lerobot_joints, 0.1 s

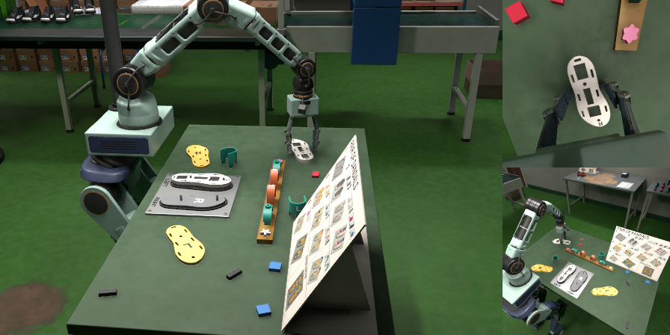R joints 6 44 21 93 -20 47 -84, 564 84 845, 0 0 -100, -96 -29 0, 74. Torso joints 328. Base. Camera 642 -1670 1616, -13 89 -43, 99 13 -3
{"j1.pos": 5.5, "j2.pos": 43.9, "j3.pos": 20.5, "j4.pos": 92.6, "j5.pos": -19.7, "j6.pos": 47.0, "j7.pos": -83.8, "grip.pos": 54, "t1.pos": 327.6, "forward.pos": 0.0, "left.pos": 0.0, "turn_left.pos": 0.0}

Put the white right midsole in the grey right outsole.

{"j1.pos": 5.5, "j2.pos": 44.0, "j3.pos": 20.5, "j4.pos": 92.5, "j5.pos": -19.7, "j6.pos": 46.9, "j7.pos": -83.8, "grip.pos": 34, "t1.pos": 327.6, "forward.pos": 0.0, "left.pos": -0.1, "turn_left.pos": 0.0}
